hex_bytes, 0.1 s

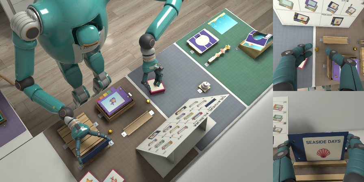R -122 1133 327, 65 1 -76, -76 0 -65, 126, tips 0 -82 141, 12 80 143, -12 80 143. L 148 1056 639, 20 87 -45, -77 -14 -62, 34, tips 0 26 145, 12 -25 146, -12 -25 146. Base. Camera 2016, 5 87 50, 100 -6 0

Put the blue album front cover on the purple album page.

8868007FE800800800000800800800800800800800800800800800800800800800B9F800800800800800800800800800800800800
